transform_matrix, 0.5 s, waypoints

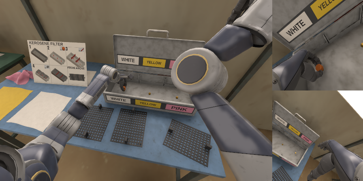R 550 -220 488, 0 0 -100, 100 0 0, 96, tips 15 -12 123, 21 106 124, 4 106 125, -13 107 122, -28 104 102. L 688 202 43, 1 -7 -100, -100 0 -1, 17, tips 15 -29 124, 24 -61 126, 7 -61 125, -10 -43 56, -22 -42 51. Base. Head 10 45. Camera 115 15 615, 69 12 -71, 17 -99 0
right matrix: 0.000 1.000 -0.002 0.550 1.000 0.000 -0.001 -0.220 -0.001 -0.002 -1.000 0.488; gripper: 0.096; thumb: 0.015 -0.012 0.123; index: 0.021 0.106 0.124; middle: 0.004 0.106 0.125; ring: -0.013 0.107 0.122; little: -0.028 0.104 0.102
left matrix: -0.002 -1.000 0.014 0.688 -0.998 0.001 -0.068 0.202 0.068 -0.015 -0.998 0.043; gripper: 0.017; thumb: 0.015 -0.029 0.124; index: 0.024 -0.061 0.126; middle: 0.007 -0.061 0.125; ring: -0.010 -0.043 0.056; little: -0.022 -0.042 0.051
base: 0.000 0.000 0.000
head: 0.173 0.786

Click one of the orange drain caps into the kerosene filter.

right matrix: 0.000 1.000 -0.001 0.550 1.000 0.000 -0.001 -0.220 -0.001 -0.001 -1.000 0.489
left matrix: -0.003 -1.000 0.018 0.688 -0.996 0.001 -0.085 0.202 0.085 -0.018 -0.996 0.039; gripper: 0.000; thumb: 0.019 -0.064 0.109; index: 0.021 -0.041 0.118; middle: 0.006 -0.045 0.117; ring: -0.010 -0.042 0.056
